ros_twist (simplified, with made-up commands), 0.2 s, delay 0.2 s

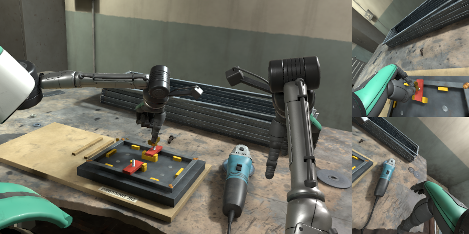R 609 -346 203, 0 1 -100, 100 5 0, 96, tips 15 -12 123, 21 106 124, 4 106 125, -13 107 122, -28 104 102. L 693 42 102, -3 3 -100, -69 -73 0, 0, tips 15 -39 123, 17 -53 125, 7 -44 63, -10 -43 57, -22 -41 51. Base. Camera 6 -509 500, 77 53 -35, 59 -80 7

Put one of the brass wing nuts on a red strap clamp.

right_twist: {linear: {x: 0.000, y: 0.000, z: 0.000}, angular: {x: 0.00, y: 0.00, z: 0.00}}
right_gripper: {position: 0.096}
right_thumb: {thumb_x: 0.000, thumb_y: 0.000, thumb_z: 0.000}
right_index: {index_x: 0.000, index_y: 0.000, index_z: 0.000}
right_middle: {middle_x: 0.000, middle_y: 0.000, middle_z: 0.000}
right_ring: {ring_x: 0.000, ring_y: 0.000, ring_z: 0.000}
right_little: {little_x: 0.000, little_y: 0.000, little_z: 0.000}
left_twist: {linear: {x: 0.001, y: -0.002, z: -0.018}, angular: {x: 0.00, y: 0.00, z: 0.00}}
left_gripper: {position: 0.001}
left_thumb: {thumb_x: 0.000, thumb_y: 0.000, thumb_z: 0.000}
left_index: {index_x: 0.000, index_y: 0.000, index_z: 0.000}
left_middle: {middle_x: 0.000, middle_y: 0.000, middle_z: 0.000}
left_ring: {ring_x: 0.000, ring_y: 0.000, ring_z: 0.000}
left_little: {little_x: 0.000, little_y: 0.000, little_z: 0.000}
cmd_vel: {linear: {x: 0.000, y: 0.000}, angular: {z: 0.00}}
